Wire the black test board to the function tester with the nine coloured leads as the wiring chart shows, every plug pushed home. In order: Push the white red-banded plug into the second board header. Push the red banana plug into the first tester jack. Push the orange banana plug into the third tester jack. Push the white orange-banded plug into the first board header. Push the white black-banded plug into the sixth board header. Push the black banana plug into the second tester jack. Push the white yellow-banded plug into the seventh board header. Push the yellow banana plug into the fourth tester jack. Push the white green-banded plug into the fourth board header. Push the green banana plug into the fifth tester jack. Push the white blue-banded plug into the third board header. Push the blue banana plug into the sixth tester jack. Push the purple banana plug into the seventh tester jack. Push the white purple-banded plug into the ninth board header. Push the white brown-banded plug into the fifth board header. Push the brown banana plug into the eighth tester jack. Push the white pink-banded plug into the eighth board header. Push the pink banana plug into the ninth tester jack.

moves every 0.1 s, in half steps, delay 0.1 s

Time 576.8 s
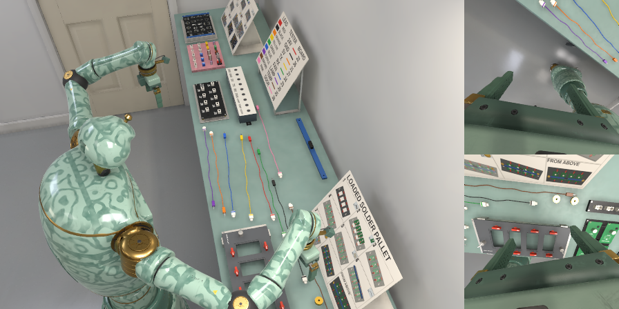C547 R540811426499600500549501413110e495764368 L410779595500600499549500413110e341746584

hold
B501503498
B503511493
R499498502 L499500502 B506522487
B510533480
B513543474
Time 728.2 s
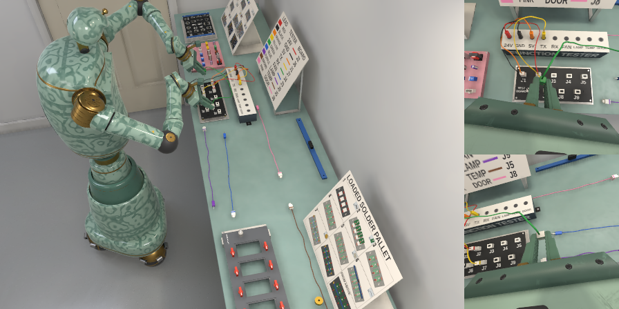C547 R462822634567573512518500402015e423800557 L451822695557582512505511401011e375755742

R504502617e493474608 L510496607490488484500
R503508615e486470604 L509496596492488485500
R502520608e478472598 L507496580492490488500
R503550585e474484575 L504496556495492490500
R501580557e474502551 L502496534
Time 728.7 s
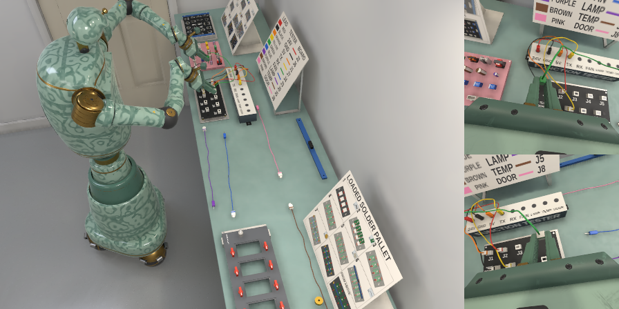C547 R463825664567573511518499402015e420794585 L454821721566575512516501401011e358758750

R502582528 L502496513
R501570514
R499552504 L500498500
R499536502
R500520497
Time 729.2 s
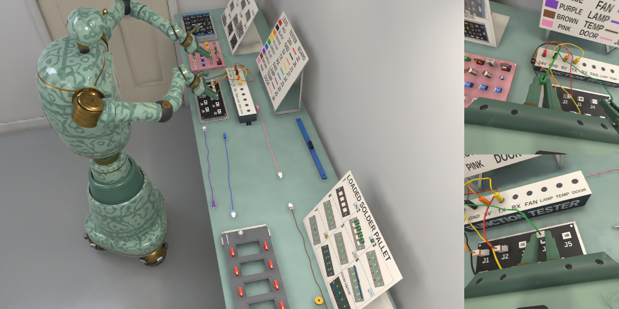C547 R464843672567573512518500402015e414796594 L455820725567573513518500402011e355759751

hold
hold
hold
R500500500
R500504500
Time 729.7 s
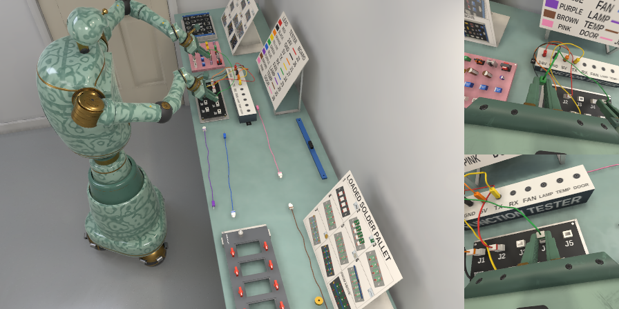C547 R464845672567573513518500402015e413797594 L455820725567573513518500402011e355759751

R500508500
R498510499
R498510499
R501508498
R500508500
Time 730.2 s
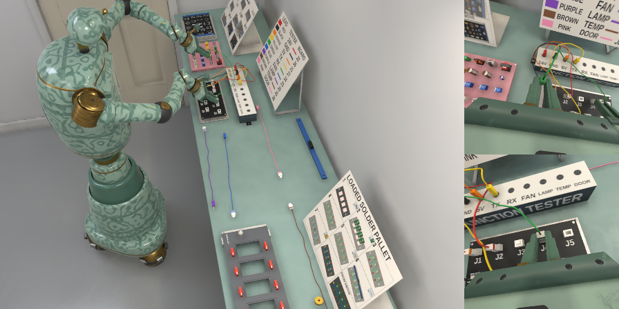C547 R464848672567573512518500402015e413797595 L455820725567573513518500402011e355759751

R500510500
R501512498
R501516498
R501518498
R501520498
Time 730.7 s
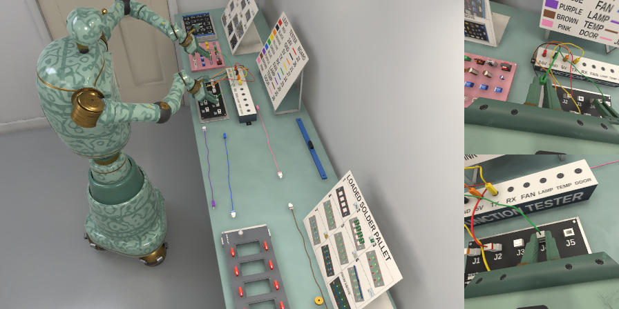C547 R464849672568572513518500402015e412798595 L454820725567573513518500402011e355759751

R501522498
R501516498
hold
hold
R501508498
R501500498499500504511
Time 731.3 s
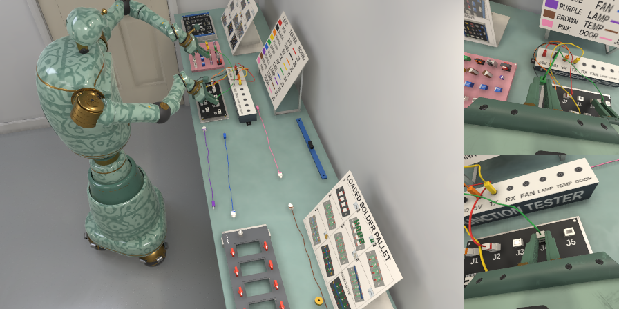C547 R464850672569572513518500402015e411798595 L454820725567573513518500402011e355759751

R501498498
L498498499
hold
R497496500
R489482498
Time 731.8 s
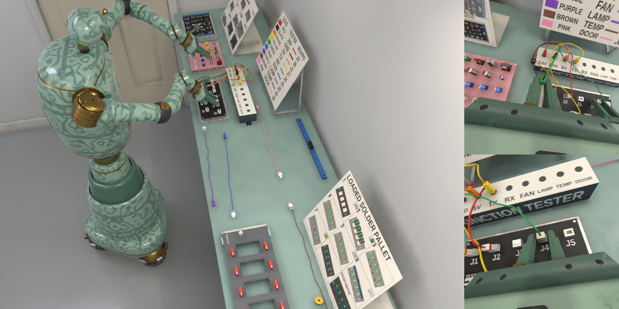C547 R464850672567573512518500402026e412798595 L455820725567573513518500402011e355759751

R480464496e512496484
R476442495e516490482
R478422494
R482404490499498502500
R486400477496498502500
